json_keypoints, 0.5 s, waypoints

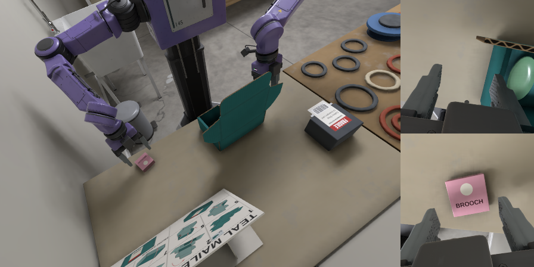R 488 -438 57, 18 6 -98, 34 -94 0, 79. L 525 99 112, 18 2 -98, 12 -99 0, 65. Base. Camera 927 -290 653, -55 13 -83, 44 88 -15
{"right": {"points": [465.7, -445.9, 174.4, 470.8, -391.9, 56.5, 504.3, -484.6, 56.7]}, "left": {"points": [502.7, 96.3, 229.5, 529.7, 57.0, 111.5, 519.8, 141.3, 111.7]}, "base": [0.0, 0.0, 0.000]}

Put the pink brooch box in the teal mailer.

{"right": {"points": [482.1, -443.3, 157.7, 485.0, -389.0, 39.9, 521.8, -480.5, 39.9]}, "left": {"points": [502.5, 96.7, 229.6, 529.6, 57.5, 111.6, 519.6, 141.8, 111.8]}}
